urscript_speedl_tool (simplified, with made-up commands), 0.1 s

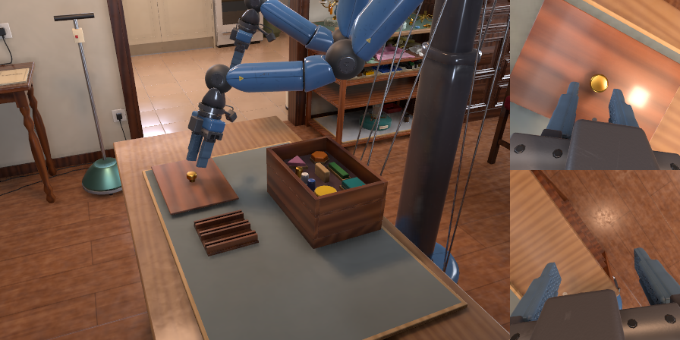R -76 449 1538, -33 94 3, 9 0 100, 94. L -168 569 1061, -31 92 -25, -62 0 78, 40. Base. Camera 1436, -1 50 87, 100 2 0

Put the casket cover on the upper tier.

right: speedl(in_tool([0.000, 0.000, 0.000, 0.00, 0.00, 0.00]), a=5)
right: rq_move(0)
left: speedl(in_tool([0.009, 0.013, 0.006, 0.00, 0.00, 0.00]), a=5)
left: rq_move(147)
set_base([0.000, 0.000, 0.00])
